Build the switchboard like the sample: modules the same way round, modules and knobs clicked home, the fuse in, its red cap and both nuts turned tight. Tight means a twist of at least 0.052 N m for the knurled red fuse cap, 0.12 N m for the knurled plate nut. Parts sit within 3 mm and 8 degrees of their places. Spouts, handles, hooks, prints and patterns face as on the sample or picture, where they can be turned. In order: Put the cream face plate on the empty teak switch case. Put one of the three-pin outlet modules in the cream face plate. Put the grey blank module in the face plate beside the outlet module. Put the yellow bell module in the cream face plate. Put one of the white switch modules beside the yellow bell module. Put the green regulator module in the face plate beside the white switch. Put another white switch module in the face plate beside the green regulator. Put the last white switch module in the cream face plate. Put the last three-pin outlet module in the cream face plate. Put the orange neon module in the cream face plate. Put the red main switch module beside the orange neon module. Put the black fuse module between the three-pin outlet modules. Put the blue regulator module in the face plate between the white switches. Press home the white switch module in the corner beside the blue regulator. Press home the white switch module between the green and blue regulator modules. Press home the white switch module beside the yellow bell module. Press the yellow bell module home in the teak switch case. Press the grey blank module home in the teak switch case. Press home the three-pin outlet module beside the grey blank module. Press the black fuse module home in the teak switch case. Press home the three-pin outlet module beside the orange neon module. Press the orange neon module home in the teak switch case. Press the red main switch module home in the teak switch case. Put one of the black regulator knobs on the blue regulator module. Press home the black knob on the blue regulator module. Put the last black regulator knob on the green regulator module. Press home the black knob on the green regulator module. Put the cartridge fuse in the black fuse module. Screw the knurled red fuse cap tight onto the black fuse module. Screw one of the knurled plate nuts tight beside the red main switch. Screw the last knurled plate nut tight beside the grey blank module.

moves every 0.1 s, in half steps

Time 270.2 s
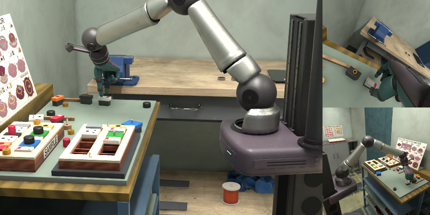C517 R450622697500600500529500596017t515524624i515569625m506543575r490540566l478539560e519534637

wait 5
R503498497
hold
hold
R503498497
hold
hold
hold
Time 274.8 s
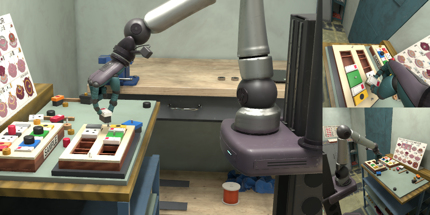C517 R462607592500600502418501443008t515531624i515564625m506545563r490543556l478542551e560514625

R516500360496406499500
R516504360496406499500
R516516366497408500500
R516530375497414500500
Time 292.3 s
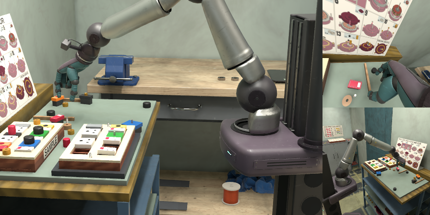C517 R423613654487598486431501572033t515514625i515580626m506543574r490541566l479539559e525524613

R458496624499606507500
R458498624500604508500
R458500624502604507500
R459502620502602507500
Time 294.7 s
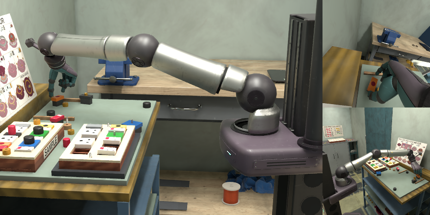C517 R408622697476596513546500589033t515514625i515580626m506543574r490541566l479539559e489571623

R503510497
R501518499
R503524500t500505500i500495500
R503520500
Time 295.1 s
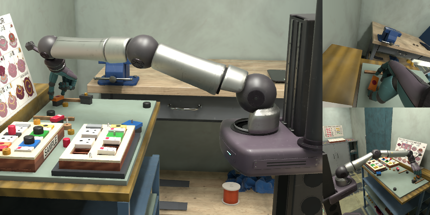C517 R408625697476596513546500589030t515516625i515578626m506543574r490541566l479539559e489572623

R503512500t500505500i500495500
Rt500504500i500494500
Rt500504500i500494500
Rt500505499i501494499
Rt500512497i501488497m500500497r500500497l500500498
Rt501518496i502483496l501500497
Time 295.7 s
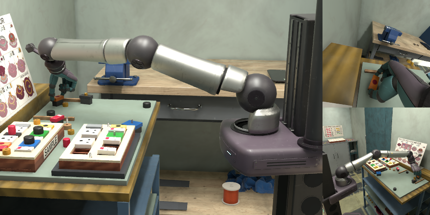C517 R408626697476596513546500589024t515519624i515573625m506543572r490541564l478539558e488572623

Rm500500497r500500497
R503492497t501518497i502482496m500500497r500500497l501501498
R504482498m500500497l501500498
R504462493500498500500m500500497r500500497l500500498
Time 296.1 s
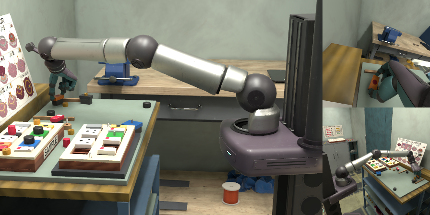C517 R408625697476596513546500589024t515520624i515573625m507543569r490541561l479540555e488572623

R508438485500494500500
R515424462500484500500m500500497r500501497l500500498
R524422435500472500500
R532438408500462500500m500500497r500501498l500501498
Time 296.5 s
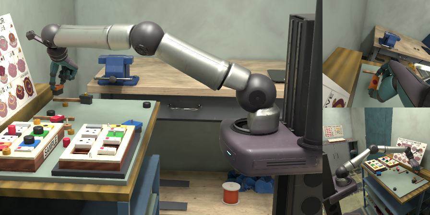C517 R410613690474596510536500593024t515520624i515573625m507543565r490541558l479540553e492561616

R538460389500454500500e573378401
R542482376500448500500m500501498r499501498e583386411
R543494372500446500500
R546500372500446500500m500501499l500501499
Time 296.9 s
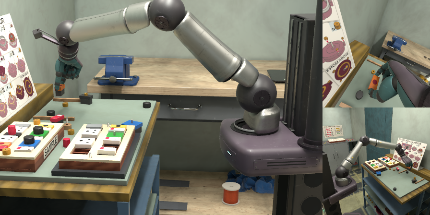C517 R416610669472596502507500600024t515520624i515573625m507544563r490542556l478541552e505541600

R545500373500446500500
R543500375500446500500
R543500375499446499500
R543500375499446499500
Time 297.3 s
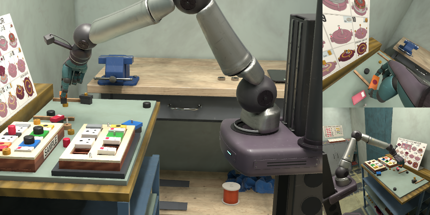C517 R423610647473596493475500597024t515520624i515573625m507545563r490542556l478542551e521528593

R543500375499446499500
R542500373500446500500
R540498375500446500500
R540498375500446500500
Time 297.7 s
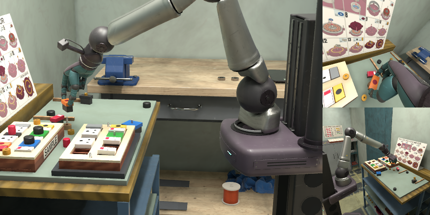C517 R430610624477596485445500584024t515520624i515573625m507545563r490542556l478542551e535521592

R540498375500446500500
R540498375500444500500
R540498375499444499500
R540498375499446499500
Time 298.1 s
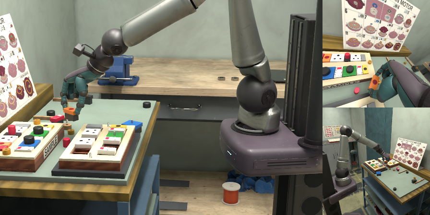C517 R437610602483596479421500562024t515520624i515573625m507545563r490542556l478542551e545516595

R540498375499446499500
R540500372500446500500
R540498375499446501500
R539500379499448501500
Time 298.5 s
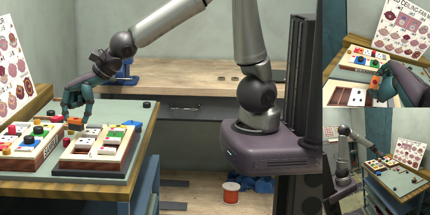C517 R444610580490596475406500534024t515520624i515573625m507545563r490542556l478542551e550515598

R538500386497450500500
R532504405499458499500
R523508429500470500500
R515510457500482500500
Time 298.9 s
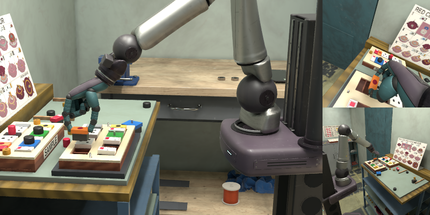C517 R449611565497596473401500512024t515520624i515573625m507545563r490542556l478542551e550514600

hold
hold
hold
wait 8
R502498504
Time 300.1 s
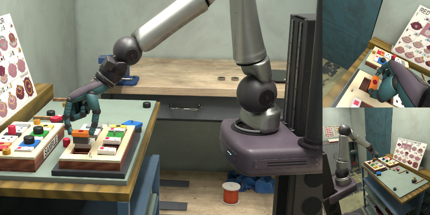C517 R449612563497596473400500509024t515520624i515573625m507545563r490542556l478542551e549514600

hold
hold
hold
R503502500499498501500
R503508500
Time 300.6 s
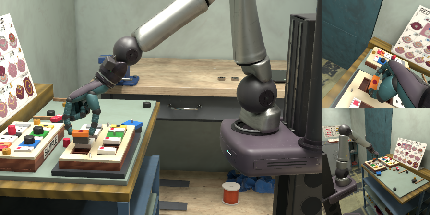C517 R449612563497596473400500509024t515520624i515573625m507545563r490542556l478542551e549514600

R503516500499498501500
R501522501
R501522501
R503518503
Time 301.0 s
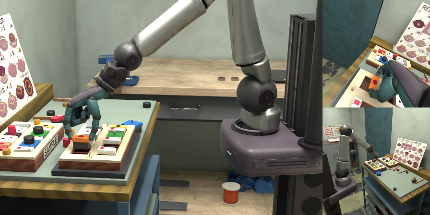C517 R449616563497596472400499508024t515520624i515573625m507545563r490542556l478542551e547515600

R503514503
R503510503
R501510501
R501508501
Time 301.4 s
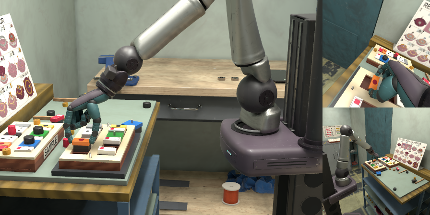C517 R449618563497596472400499508024t515520624i515573625m507545563r490542556l478542551e546515599

hold
hold
hold
R501506501t501521495i503479495r500501500
R501512501t502528492i504473492
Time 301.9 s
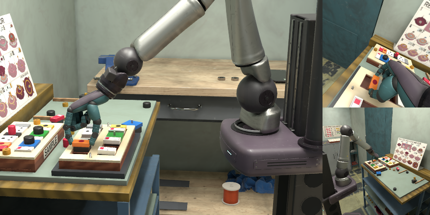C517 R449619563497596472400499508024t515520624i515573625m507545563r490543556l478542551e545516599

R501516501t502529492i504472492
R503516503t502530491i504471491
R502516504
Rt501522494i503477494
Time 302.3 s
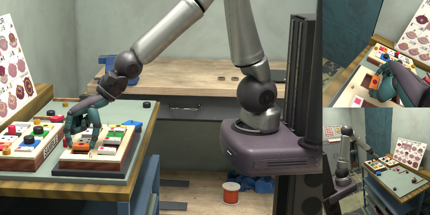C517 R449621563497596472400499508024t516520624i516573625m507545563r490543556l478542551e544516598

R503500503t500508499i500492499
R501494501t500499500i500501500
Rt500497500i500503500
Rt500495500i500505500
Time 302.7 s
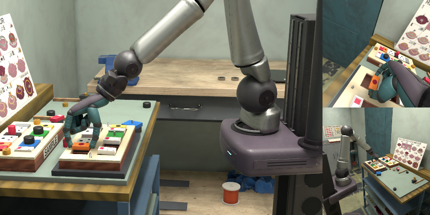C517 R449621563497596473400499508028t516517624i515576626m507545563r490543556l478542551e544516598

Rt500494500i500506500m500499505r500498503l501498502
R503494503t500496500i500504500m500498507r500497504l501498503
R503486503t500499500m500498508r500499505l501498506
R502476507500502500500m500500506r500500503
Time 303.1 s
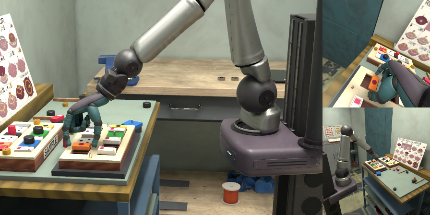C517 R449619563497596473400499508033t515513624i515580626m507542571r490541561l479539556e545516599

R495464520501512499500m500501504r500500502
R488458537504526498500r500500502l500500502
R476466565507548498500r500500502l500500502
R466478588508566497500m500500501r500500502
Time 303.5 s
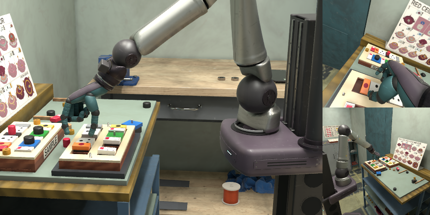C517 R447614570494597476403500526033t516514624i515580626m507544574r490541563l478539559e549515596

R459488605511580497500r500500502
R455494616512588495500r500500502e471524431
R452494621511590494500e453532433
R451496623512592492500i500499500r500499501e433542437
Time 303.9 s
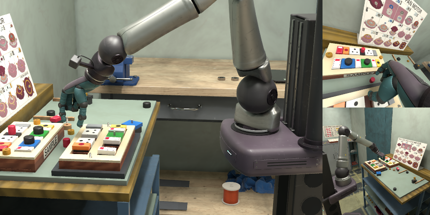C517 R438613590488598486428501569033t516514624i515580626m507543574r490541565l478539559e546518585

R451498623509592490500
R451500623508592488500
R451500623505590488500
R451498623505590488500
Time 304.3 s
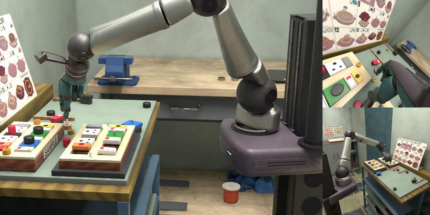C517 R430613611490599497474500597033t516514624i515580626m507543574r490540566l478539559e530528577

R451500623504590487500
R451502620501588487500
R456512611498582487500
R462522598497572489500
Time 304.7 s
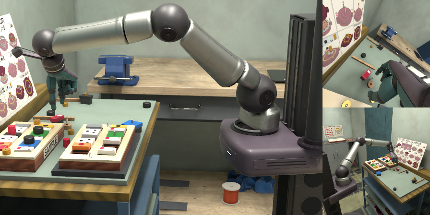C517 R421613630497600501525500597033t516514624i515580626m507543574r490540566l478539559e507545581

R474534574497552492500
R484542548498534496500
R493538523499516499500
R499530510
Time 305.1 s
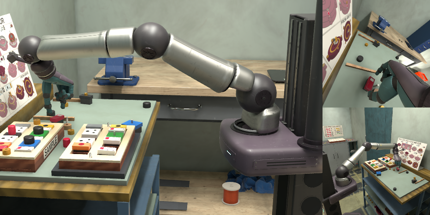C517 R418620638500600500544500590033t516514624i515580626m507543574r490540566l478539559e495558591

hold
hold
hold
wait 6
R503506500
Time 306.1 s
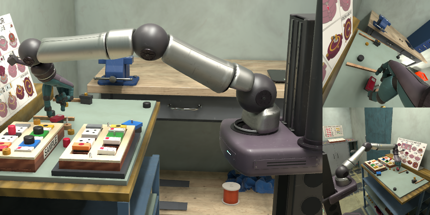C517 R418622639500600500544500590033t516514624i515580626m507543574r490540566l478539559e494559591

R503512500500502500500
R503520500
R503524500t500505500i500495500
R501520501
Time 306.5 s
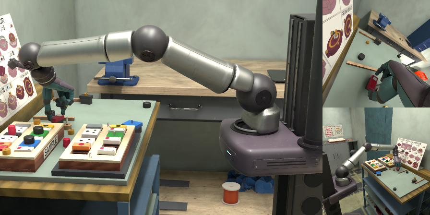C517 R418625638500600500545500589030t516516624i515577626m507543574r490540566l478539559e494560591

R501514501i500495500
R501506501t500504500i500495500
Rt500499500i500499500
Rt500506499i500494499m500500499
Rt500513498i501487498m500500497r500500497l501500498
Rt501518497i502483496
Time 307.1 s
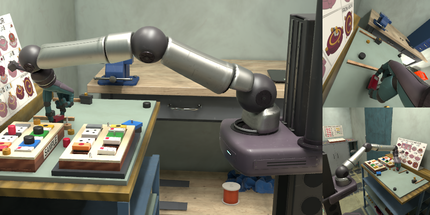C517 R418626638500600500545500589024t515519624i515573625m507544572r490540564l479539558e493561591

Rt501516497m500500497r500500497l501501497
R501494501t501518497i502482496m500500497r500500497
R501486501t501518496m500500497l501500498
R503466497500498500500m500500497r500500497l500500498
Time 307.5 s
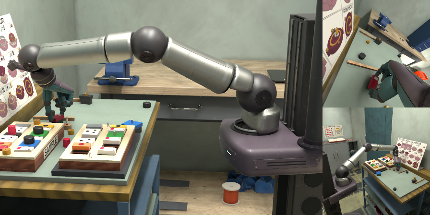C517 R418625638500600500545500589024t515519624i515573625m507544569r490540561l479540555e494561591

R507442490500492500500m500500497l500500498
R514424472500480500500m500500497r500501497l500500498
R523414451500466500500
R532424423500448500500m500500497r500501498l500501498
